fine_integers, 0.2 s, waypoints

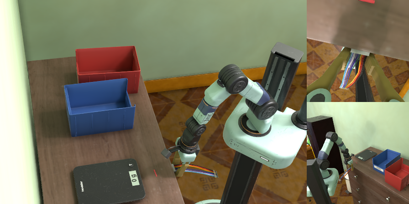R 286 -164 936, 11 -12 -99, -71 -70 0, 26. Camera 1314 227 2385, -62 -31 -72, -51 85 7
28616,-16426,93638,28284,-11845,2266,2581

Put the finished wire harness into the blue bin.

29486,-17144,93651,28257,-11844,2497,12
